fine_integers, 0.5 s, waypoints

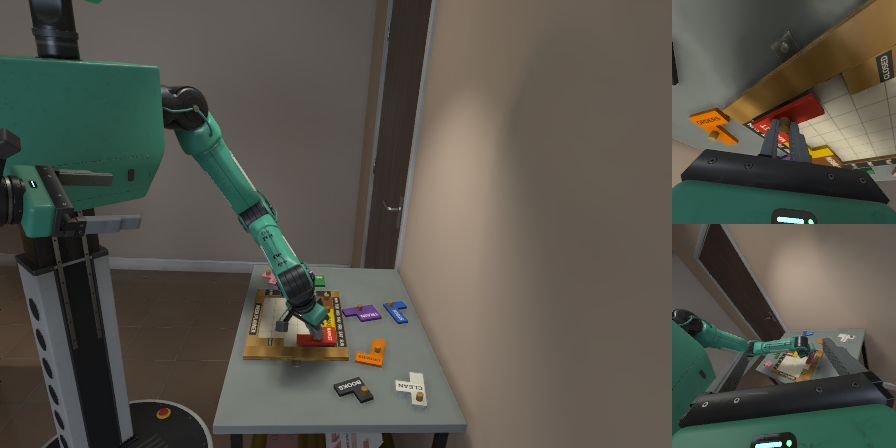R 411 -88 518, 11 98 -17, 94 -16 -30, 110. L 461 378 47, 6 41 -91, -99 10 -2, 15. Base. Camera 1020 -366 727, -54 77 -36, 80 60 7
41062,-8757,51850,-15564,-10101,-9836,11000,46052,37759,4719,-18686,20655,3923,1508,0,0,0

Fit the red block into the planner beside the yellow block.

41074,-8764,51847,-15557,-10106,-9847,11000,46433,37692,3820,-18788,20591,3952,0,-3,2,2
